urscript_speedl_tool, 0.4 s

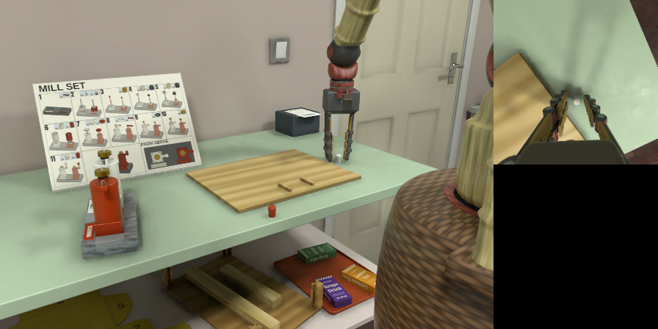R 252 365 1124, 0 100 0, 100 0 2, 35. Camera 1253, -1 33 94, 100 2 0

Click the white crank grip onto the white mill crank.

speedl(in_tool([0.000, 0.001, 0.000, 0.00, 0.00, 0.00]), a=5)
rq_move(237)
